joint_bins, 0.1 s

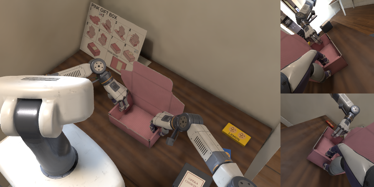R joints 60 23 -87 84 94 -44 -47, 479 58 813, -1 11 -99, -8 99 12, 13, tips 15 36 123, 23 64 125, 6 64 125, -10 42 60, -22 40 54. L joints 20 53 -30 90 97 -72 -77, 459 280 812, 1 -12 -99, -8 99 -12, 12, tips 13 -34 123, 22 -61 125, 5 -61 124, -11 -44 56, -22 -42 51. Torso joints 724. Base. Camera -14 -301 1866, 45 42 -79, 67 -74 -1

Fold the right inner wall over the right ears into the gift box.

123 128 136 120 140 125 111 0 128 129 127 128 127 128 127 127 128 128 128 128 128 128 128 134 122 129 115 133 123 121 0 128 128 128 128 128 128 128 128 128 128 128 128 128 128 128 128 128 128 128
